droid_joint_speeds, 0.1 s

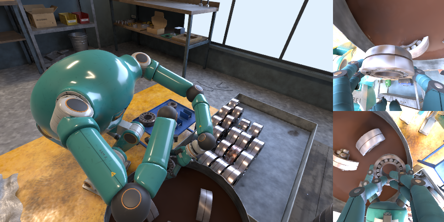R joints 111 56 -61 132 82 -100 -21, 433 -83 495, 1 0 -100, -50 87 -1, 4, tips 0 -11 145, 12 10 147, -12 9 146. L joints 113 34 -74 81 -63 81 0, 432 -83 431, -65 -29 -70, 41 -91 -1, 92, tips 0 54 146, 12 -56 147, -12 -54 147. Torso joints 68. Base. Camera 575 -547 1114, -24 76 -60, 94 34 5

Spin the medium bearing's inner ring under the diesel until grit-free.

[0.00, 0.00, 0.00, 0.00, 0.00, 0.00, 0.00, 0.97, 0.000, 0.000, 0.000, 0.000, 0.000, 0.000, 0.000, 0.000, 0.000, 0.00, 0.00, 0.00, 0.00, 0.00, 0.00, 0.00, 0.39, 0.000, 0.000, 0.000, 0.000, 0.000, 0.000, 0.000, 0.000, 0.000, 0.000, 0.000, 0.000, 0.00]
